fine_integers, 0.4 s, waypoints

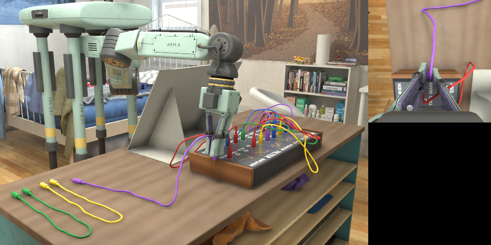R 832 -232 87, -1 -17 -99, -100 1 0, 11. Base. Camera 1338 -927 368, -64 73 -24, 76 65 0
83171,-23225,8668,21210,-21373,1792,1052,0,0,0

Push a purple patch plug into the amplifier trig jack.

83216,-23006,15547,21232,-21386,1793,565,-1,-7,-5
